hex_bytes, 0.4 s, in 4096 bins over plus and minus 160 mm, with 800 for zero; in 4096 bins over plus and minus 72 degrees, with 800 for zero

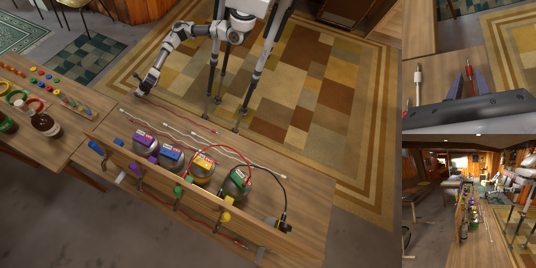R -357 1043 846, -51 82 26, 43 -2 90, 28. Base. Camera 1085, 5 88 47, 100 -5 0

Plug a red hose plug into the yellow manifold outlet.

7B77FA930800800800BE3800800800
